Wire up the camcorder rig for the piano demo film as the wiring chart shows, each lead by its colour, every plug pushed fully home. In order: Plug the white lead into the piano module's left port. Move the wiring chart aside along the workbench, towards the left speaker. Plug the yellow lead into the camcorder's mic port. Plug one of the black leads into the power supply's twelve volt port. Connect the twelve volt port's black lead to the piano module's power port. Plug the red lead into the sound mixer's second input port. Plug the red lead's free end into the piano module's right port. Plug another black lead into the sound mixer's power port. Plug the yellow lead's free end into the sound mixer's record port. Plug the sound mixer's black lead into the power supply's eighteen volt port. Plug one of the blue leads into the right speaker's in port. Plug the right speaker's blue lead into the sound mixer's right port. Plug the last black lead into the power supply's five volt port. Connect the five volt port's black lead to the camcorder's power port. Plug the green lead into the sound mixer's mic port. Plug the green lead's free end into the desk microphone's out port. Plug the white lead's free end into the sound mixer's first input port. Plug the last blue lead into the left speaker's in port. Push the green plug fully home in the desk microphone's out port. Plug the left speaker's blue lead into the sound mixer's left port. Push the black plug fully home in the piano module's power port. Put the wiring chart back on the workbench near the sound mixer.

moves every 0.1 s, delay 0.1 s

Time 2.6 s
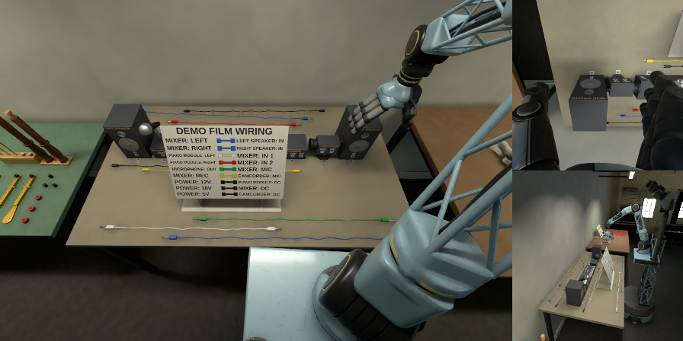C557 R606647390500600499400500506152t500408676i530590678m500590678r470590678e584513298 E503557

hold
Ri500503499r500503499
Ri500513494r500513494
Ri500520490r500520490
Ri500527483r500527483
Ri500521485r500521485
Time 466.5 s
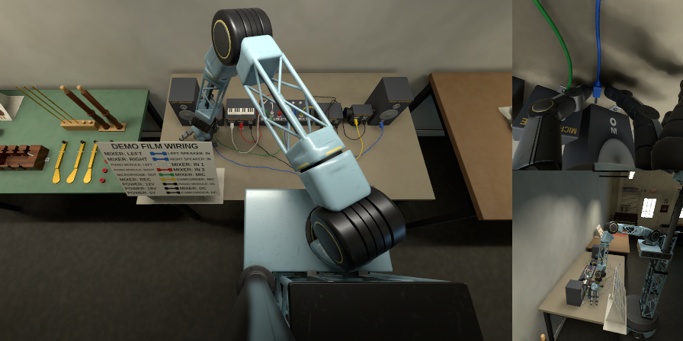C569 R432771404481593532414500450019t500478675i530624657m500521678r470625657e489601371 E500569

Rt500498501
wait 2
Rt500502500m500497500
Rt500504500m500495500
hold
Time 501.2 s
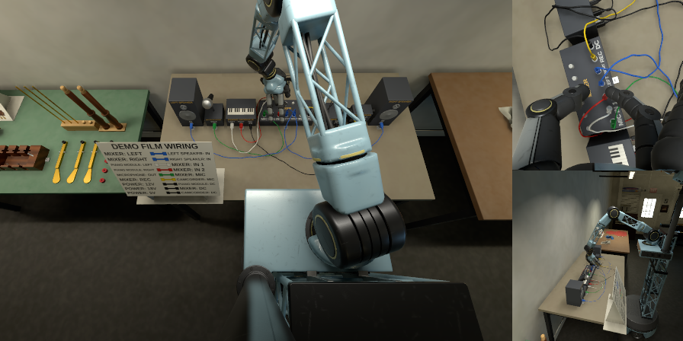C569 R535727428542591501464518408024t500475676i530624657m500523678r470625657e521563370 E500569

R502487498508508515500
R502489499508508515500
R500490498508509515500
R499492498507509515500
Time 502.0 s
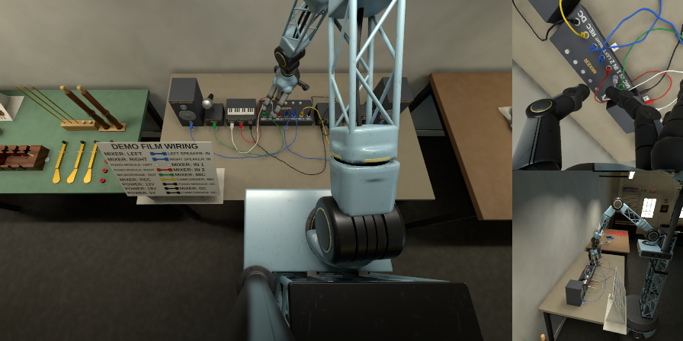C569 R533720427504598518434516427024t500475676i530624657m500523678r470625657e543548364 E500569

R491501498506512513500
R490503498506512513500
R488504498507513512500
R488506498507513511500
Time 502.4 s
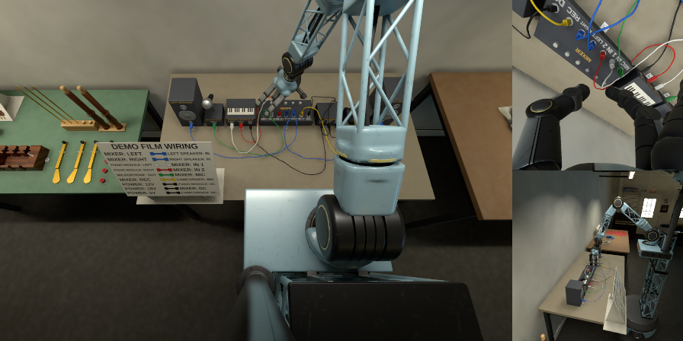C569 R529720427490595528419508442024t500475676i530624657m500523678r470625657e548548364 E500569

R485507498506513511500
R484508498506514510500
R485509498507515508500e477509505
R484509497508516506500e467510504
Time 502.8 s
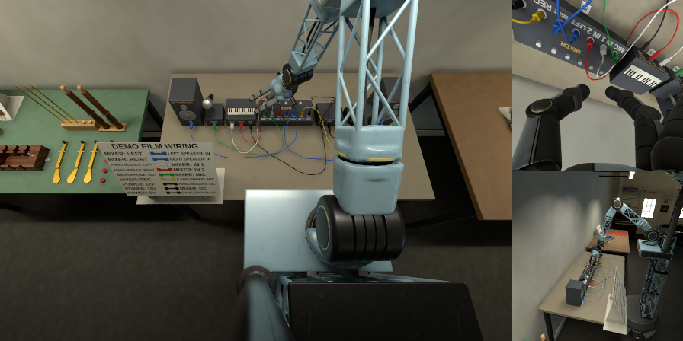C569 R522723426483590540408500461024t500475676i530624657m500523678r470625657e542551366 E500569

R485509497508516504500
R489509497509516502500
R491509498509515501500
R493508498509514499500
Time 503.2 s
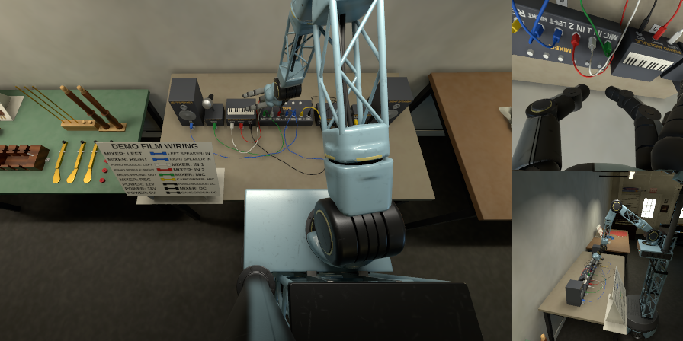C569 R517726426488584552402497481024t500475676i530624657m500523678r470625657e530554367 E500569

R495508498508511498500
R497506499507508498500
R499505499505505498500
hold
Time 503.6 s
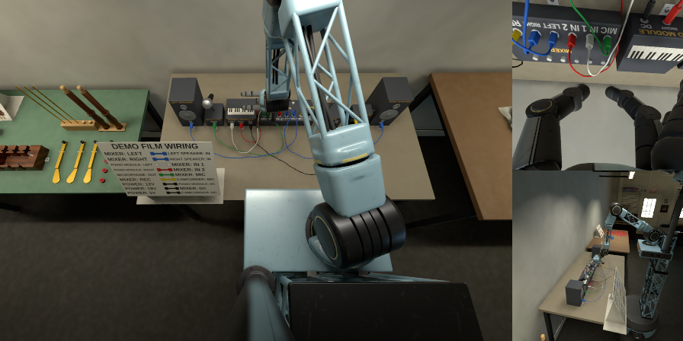C569 R515729425499577563400499499024t500475676i530624657m500523678r470625657e512562366 E500569

R500501500501501499500
hold
R500500499500500500500
hold
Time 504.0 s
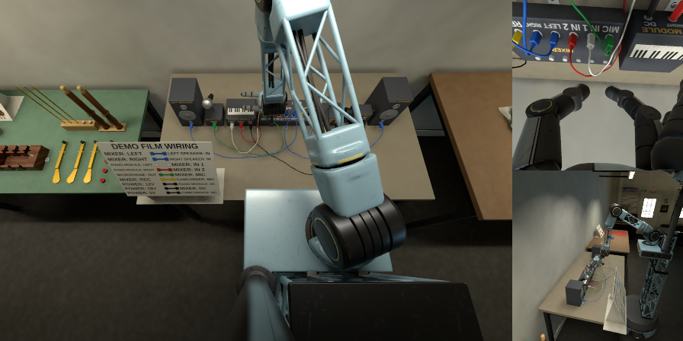C569 R515730425500576564400500500024t500475676i530624657m500523678r470625657e511562366 E500569

Rt500499500m500501500
R497498499499501502500t500495500m500505500
R492495497497502504500t500492500m500508500
R487491494495503506500t500491500m500509500
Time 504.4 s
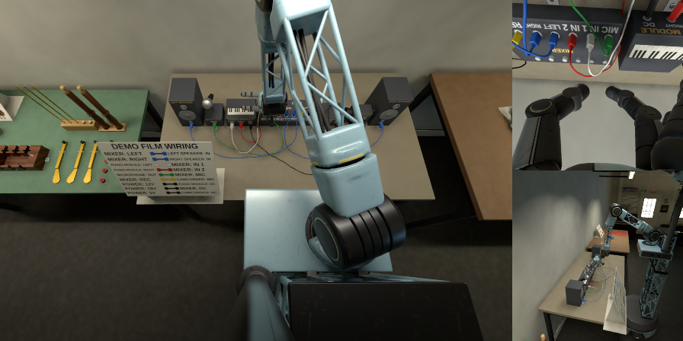C569 R515729425500577564400499501027t500474676i530624657m500524678r470625657e511562366 E500569

R483488492494505508500
R478487490492507510500
R474487489490508512500
R473489488489508513500
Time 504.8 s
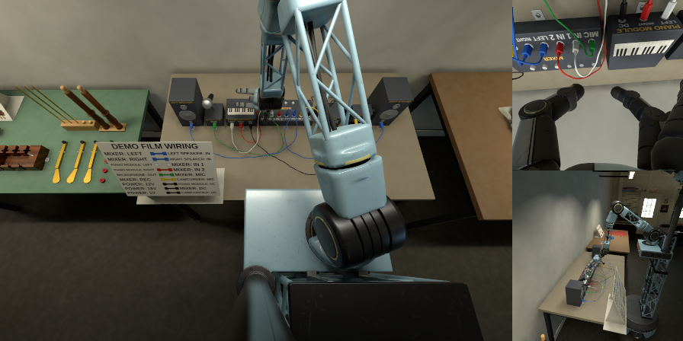C569 R506724421495583556402486511044t500465676i530624657m500533678r470625657e517552362 E500569

R474491488489508512500
R477493489489507511500
R480495490491506510500
R486496493493505507500
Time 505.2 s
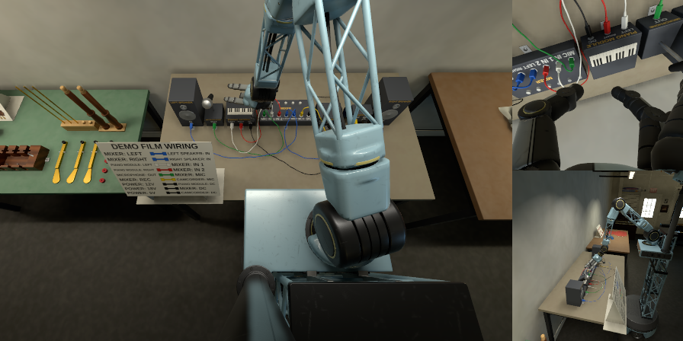C569 R496721416487588545406474524045t500465676i530624657m500533678r470625657e522548361 E500569

R491497496495503505500
R495499498
R499500500
hold
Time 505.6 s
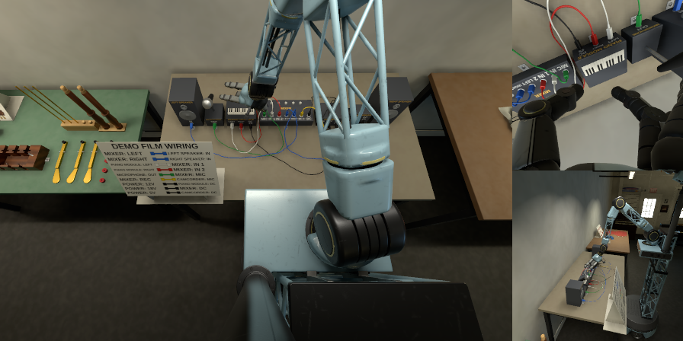C569 R491720414483590540410469531045t500465676i530624657m500533678r470625657e526547361 E500569

hold
R502505497501499501500t500503500m500498500
R505511495502498502500t500506500m500494500e520512513
R508520492504496503500t500509500m500491500e532522521
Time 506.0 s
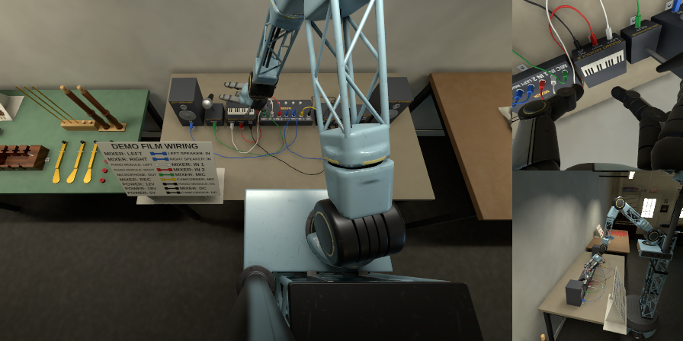C569 R492722413482590540410468529043t500466676i530624657m500532678r470625657e530550364 E500569

R509527489506494504500t500506500m500494500
R512534485507492506500t500506500m500495500
R513538483508491507500t500503499m500496499
R513540482508491508500t500511496i500496504m500484494r500497503
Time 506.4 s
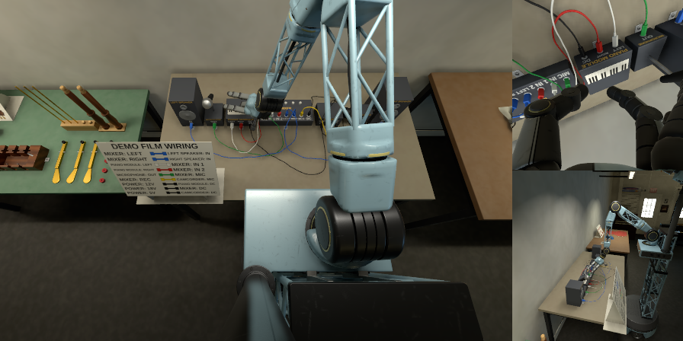C569 R496734408472585545410461518027t500474676i530624657m500524678r470625657e547566375 E500569

R511539484508491507500t500502500i500501500m500498500r500499500e548560524
R507536489506493506500t500505499i500498501m500494499r500499501
R503533495505495505500t500497502i500501498m500505503r500502498
R498529502503496503500t500498501i500503497
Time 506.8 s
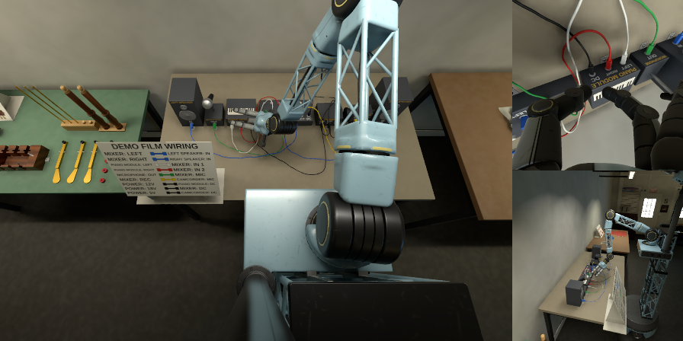C569 R499748403461578549412453505015t500479675i530623659m500517676r470623658e560584382 E500569

R494525506i500503497
R493520508r500503497
R493517507i500503497m500501500
R495512506i500503497
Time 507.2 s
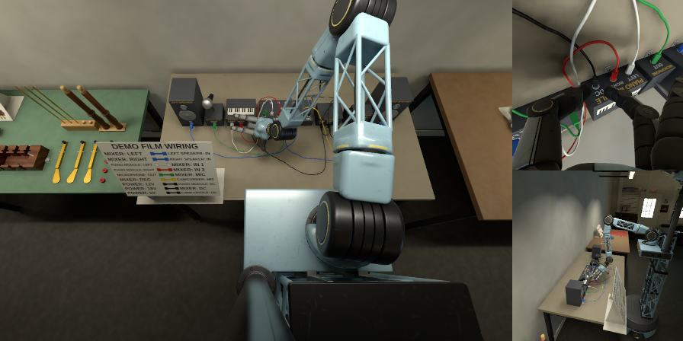C569 R496760405457575550413450500020t500477676i530618662m500520678r470622660e561599386 E500569

R497508504i500506494
hold
hold
hold
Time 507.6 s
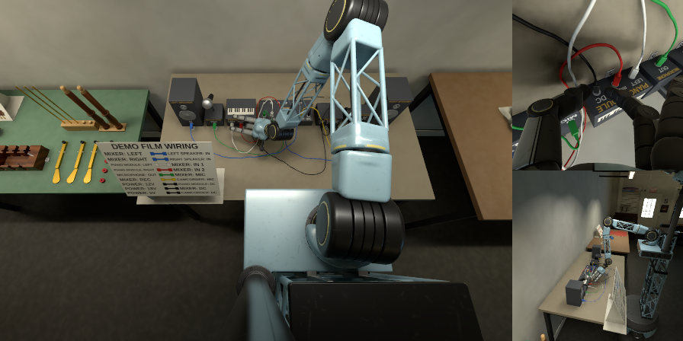C569 R495762407457575550413450500020t500477676i530619662m500521678r470622659e560601386 E500569

hold
R499502502
R498504504
R497506506
R496507507
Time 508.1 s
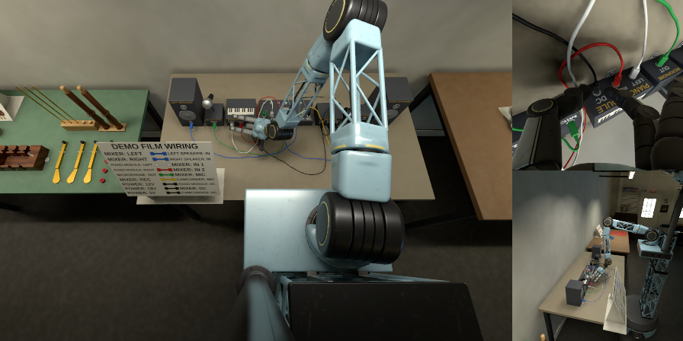C569 R495764408457575550413450500020t500477676i530619662m500521678r470622659e559602386 E500569

R495507508
R495507508e500509501
R496506506
R498504504
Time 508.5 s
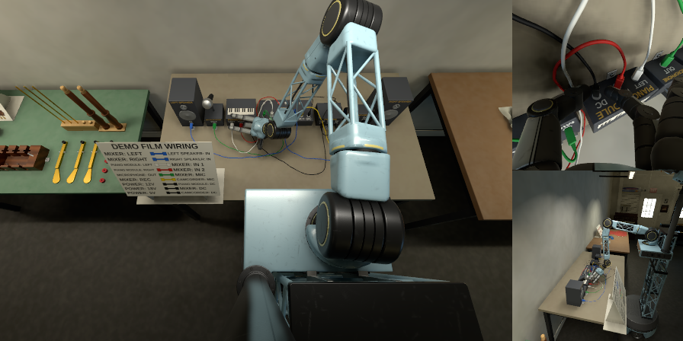C569 R493766411457575550413450500020t500477676i530619662m500521678r470622659e559605387 E500569

R499502502
hold
hold
Rt500501500m500498500r500502498
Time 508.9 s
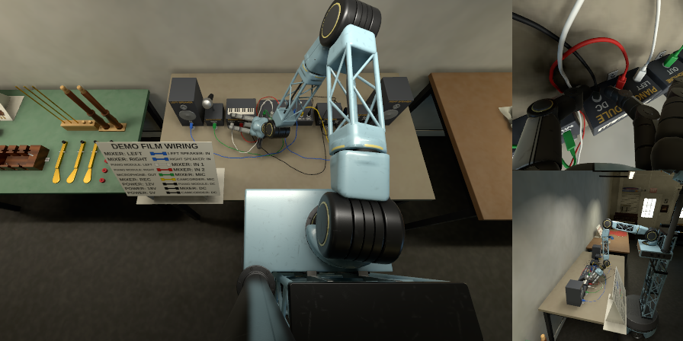C569 R492768412457575550413450500020t500477676i530619662m500521678r470622659e558606387 E500569

Rt500505500m500495500
hold
Rt500505500m500495500r500503497
Rt500499500m500495500
Rm500495500
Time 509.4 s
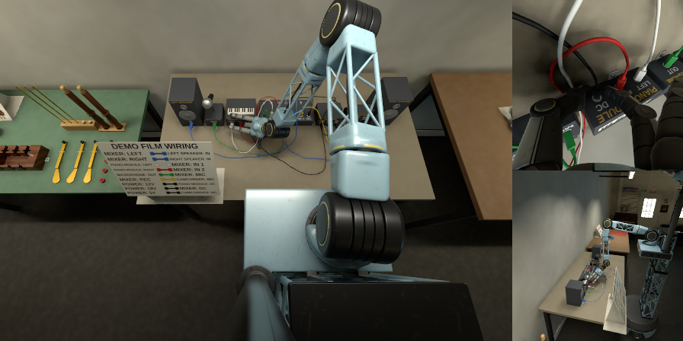C569 R492768412457575550413450500011t500481676i530619662m500515678r470621660e558606387 E500569

Rt500501499m500498499
Rt500514495i500504497m500483492r500502498
Rt500525489i500501500m500467481r500498501
R500500500t500531484i500496503m500458472r500495504
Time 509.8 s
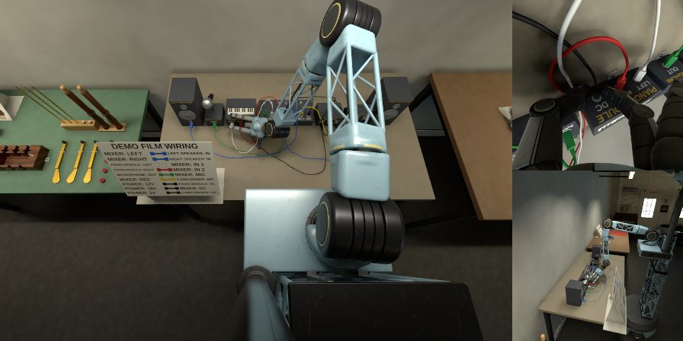C569 R492768412457575550413450500007t500482675i530620661m500512677r470620662e558606387 E500569

Rt500529485i500492506m500458473r500494505
Ri500492506r500495503
Ri500496503r500497502
Ri500499501r500496502
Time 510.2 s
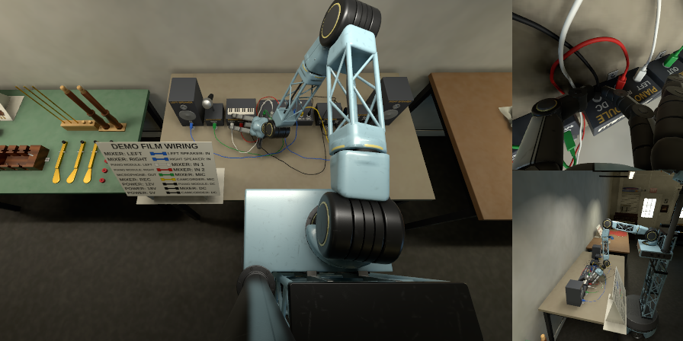C569 R492768412457575550413450500005t500484675i530609670m500513677r470610669e558606387 E500569

Rr500494504
hold
R500499502i500499500r500494503
R500499505r500497501
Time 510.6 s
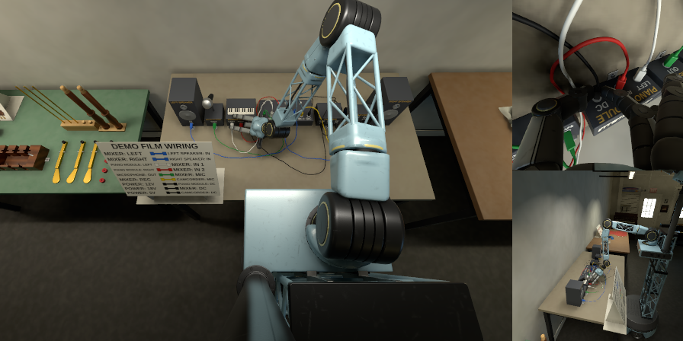C569 R492768413457575550413450500005t500484675i530608670m500513677r470604673e558606387 E500569

R500499507i500498501r500498501
R500500508i500495503r500496502
hold
R500500506
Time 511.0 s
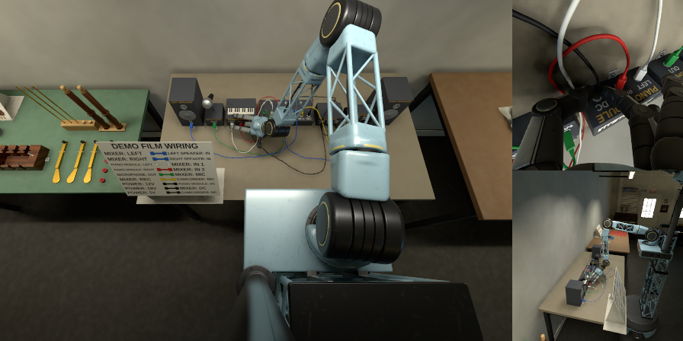C569 R492768414457576549413450500005t500485674i530604673m500513677r470599675e558606387 E500569

Ri500497501r500497501
hold
Ri500497501r500497501
Ri500496502
hold
R500499506i500496502
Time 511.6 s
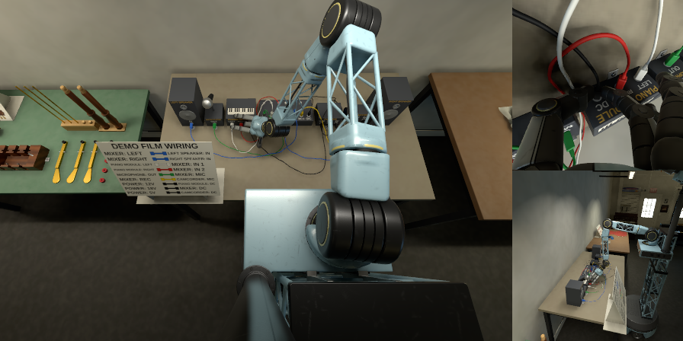C569 R492768414457576549413450500004t500485674i530598675m500513677r470595676e558606387 E500569

hold
R500499507
R500499508
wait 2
R500499505
R500499502t500527486
Rt500519491i500507496m500468482r500508496
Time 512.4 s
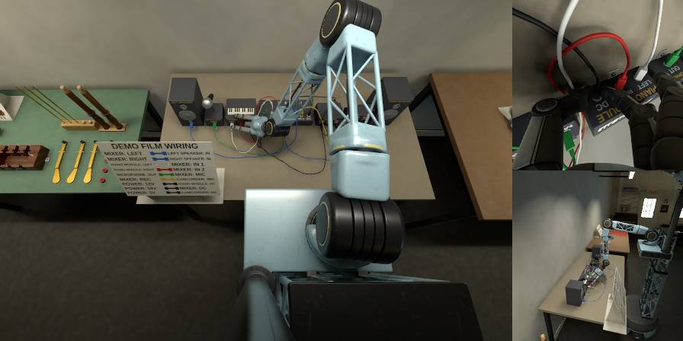C569 R492768414457576549413450500005t500485674i530595676m500513677r470595676e558606387 E500569

Rt500505498i500520488m500489495r500517491
Rt500495501i500520488m500505500r500522487
Rt500494502i500516489m500507501r500519487
Rt500494502i500513490m500507501r500513489
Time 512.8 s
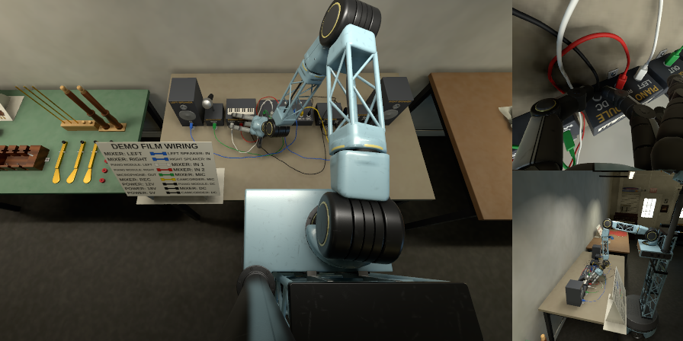C569 R492767414457575550413450500012t500481675i530616664m500517678r470617664e558606387 E500569

Rm500504500r500508493
R501498497t500498500m500501500
R501495495
R502491493t500500499
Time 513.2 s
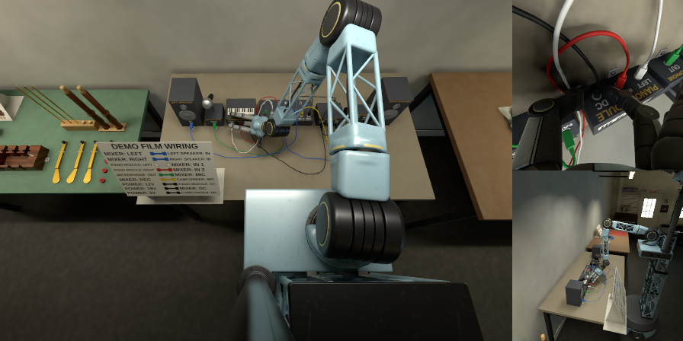C569 R492767413457575550413450500019t500478676i530624657m500520678r470625657e558605387 E500569

R502487490
R503481486
R504475485
R505468485500501499500e503469493
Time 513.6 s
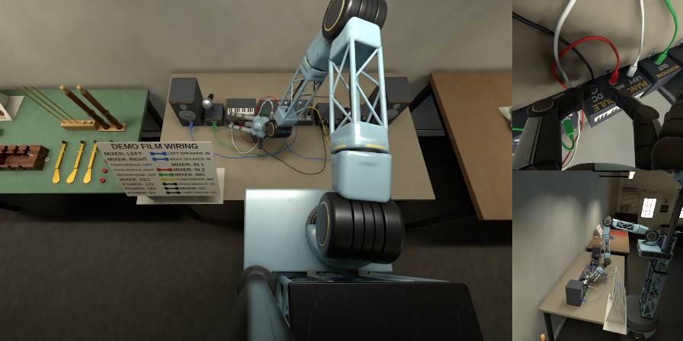C569 R494760408457575550413450500019t500478675i530624657m500520678r470625657e558600386 E500569

R506462486e501462490
R511458488500502498500e498454487
R518457491500504496500e497449484
R527459494499506494500
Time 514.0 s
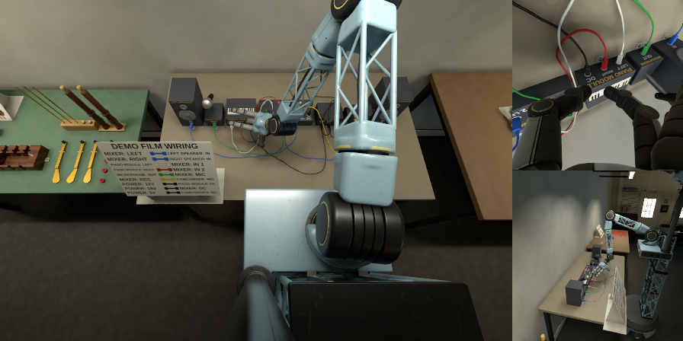C569 R499741402462577551412453504019t500478675i530624657m500520678r470625657e559578380 E500569

R537463497498508492500
R547470500498510490500
R556477503498511489500
R561484507498511489500e496469482
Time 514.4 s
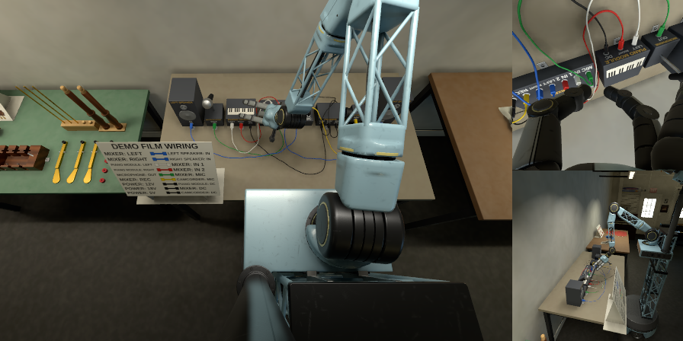C569 R519728402479582553408465517019t500478675i530624657m500520678r470625657e556558371 E500569

R564489509498511488500e497477486
R566495511498511488500
R565500513498511489500
R565504514498511489500
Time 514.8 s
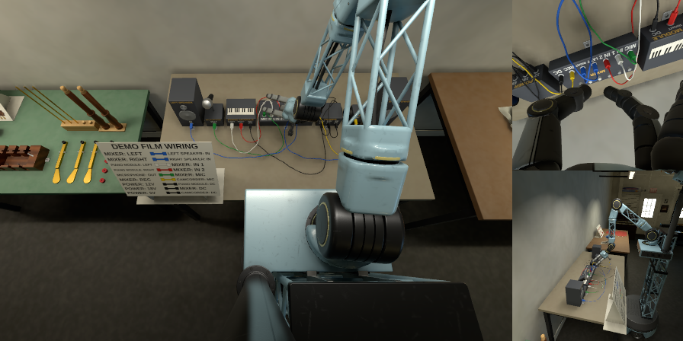C569 R546725406500585553407480532019t500478675i530624657m500520678r470625657e557552367 E500569

R565505514498510490500e497504502
R562506514499509491500e501508505
R559508512499508491500e501511507
R553509511499507492500e502513508
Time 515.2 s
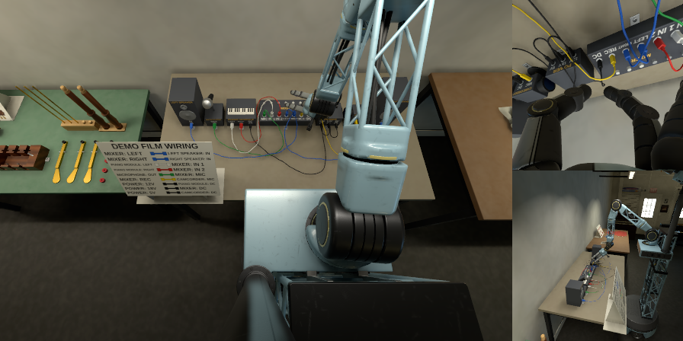C569 R573728412517585550410493544019t500478675i530624657m500520678r470625657e558554368 E500569

R546509510499506494500
R538508508499504496500
R529508506500503497500
R520505505500502498500
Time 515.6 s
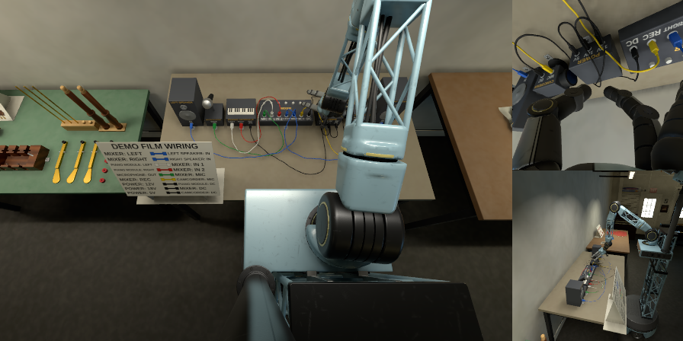C569 R589731415525584547413498549019t500478675i530624657m500520678r470625657e560558370 E500569

R512503502500501498500
R506501501
hold
hold
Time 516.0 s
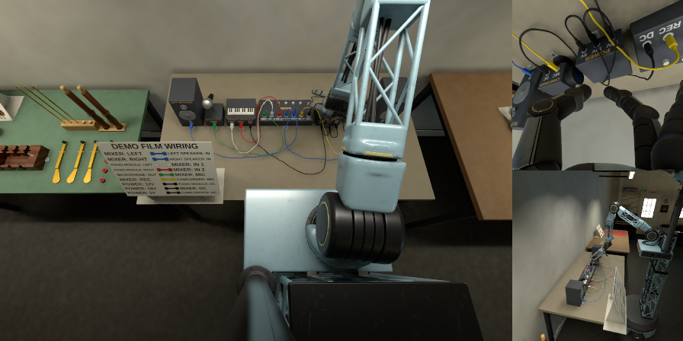C569 R593732416527584547413500550019t500478675i530624657m500520678r470625657e562560371 E500569

hold
R499497498t500496501m500504500
R497492497t500492501m500507500
R491484494t500489500m500510500
R484479490t500490500m500510500
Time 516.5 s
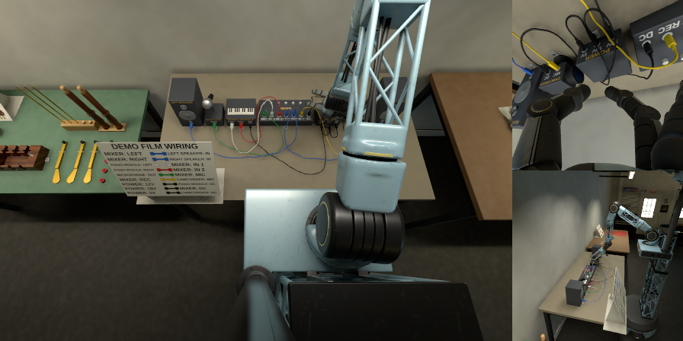C569 R592730415527584547413500550028t500473676i530624657m500525678r470625657e560557369 E500569

R475475486499501501500e481474484
R466474484e475472482
R458477484498502504500m500501500e471473481
R452481483496504506500e470474480
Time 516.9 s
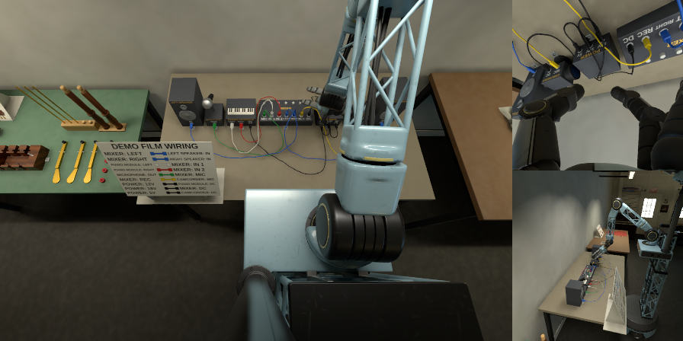C569 R582721410527584547414499551044t500466676i530624657m500533678r470625657e553548364 E500569

R450484484494506509500
R449486484493507511500
R448487485492508513500
R448487485491508513500
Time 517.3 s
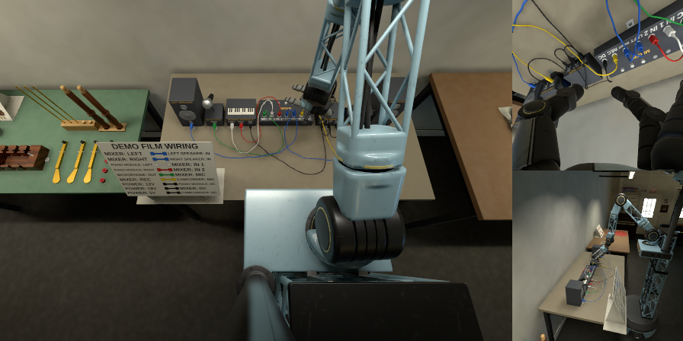C569 R558713401518591537420492559044t500465676i530624657m500533678r470625657e540535353 E500569

R448488486490508513500
R448488486490508513500
R448488486489508512500
R447488486489508511500
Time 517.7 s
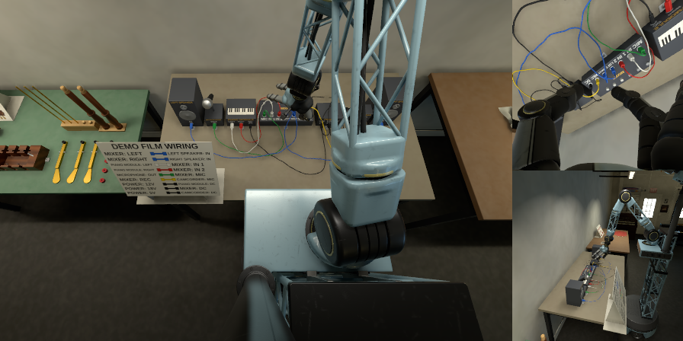C569 R536708394504597523430487570044t500465676i530624657m500533678r470625657e529529344 E500569

R446487486488508510500
R447487486488507509500
R448487486488507508500e475497486
R449487487487508507500e477499488
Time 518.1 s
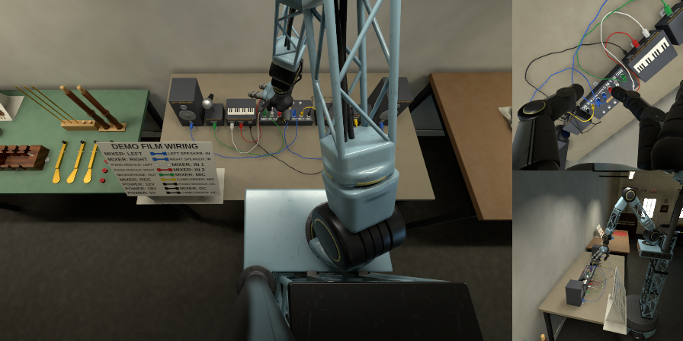C569 R516703389494599509438489578044t500465676i530624657m500533678r470625657e518527338 E500569

R448486487487508506500e474502488
R447486487487508504500
R447486486487508502500
R448486486486508501500
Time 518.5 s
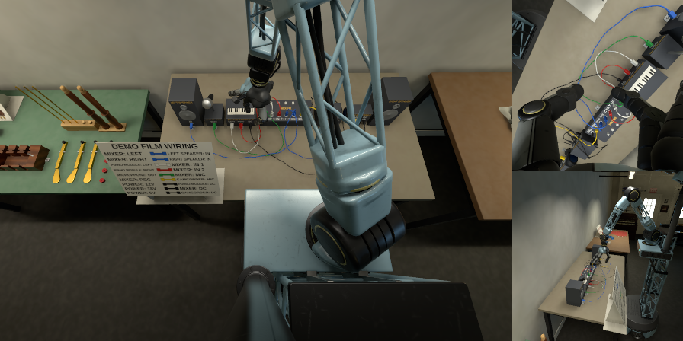C569 R490696382486599490450502587044t500465676i530624657m500533678r470625657e504527331 E500569

R448485487486508500500
R448485487487508498500e472509491
R447485486487507497500e471511491
R447484486487507496500e472513493
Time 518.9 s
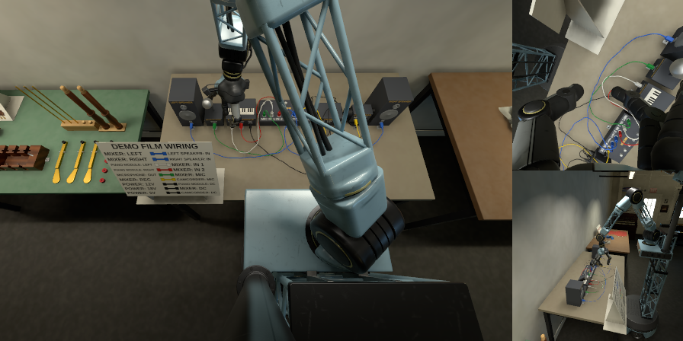C569 R467689375486595473462520590044t500465676i530624657m500533678r470625657e491531326 E500569

R448484487488508494500
R448484487488508493500
R447485486488507493500
R447485486489507493500
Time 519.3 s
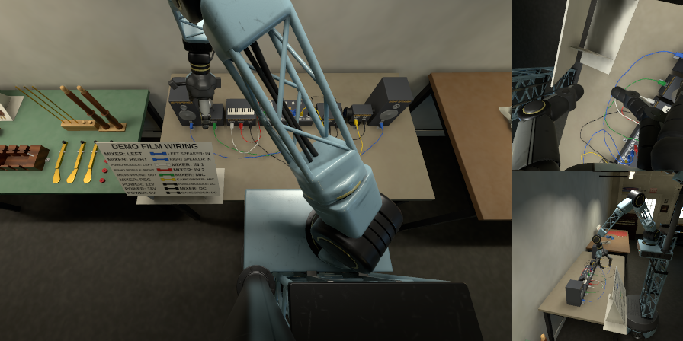C569 R445682369492590457475540588044t500465676i530624657m500533678r470625657e480537324 E500569

R448486486489508492500e474522497
R448486485489508492500e473524498
R450490484490507492500
R453494483492506493500
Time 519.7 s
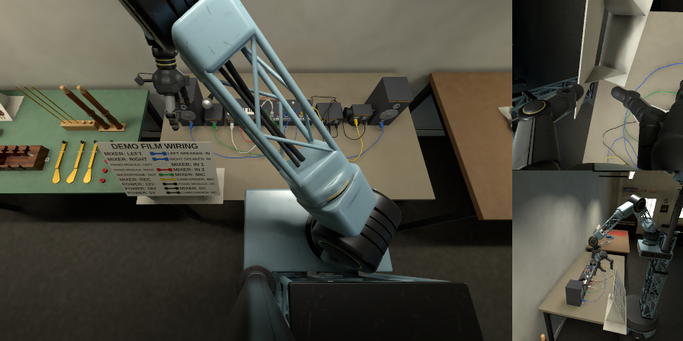C569 R422675362497583445491555583044t500465676i530624657m500533678r470625657e469547323 E500569

R462499484494504495500
R471502487496503498500
R483503491498502500500
R492504494
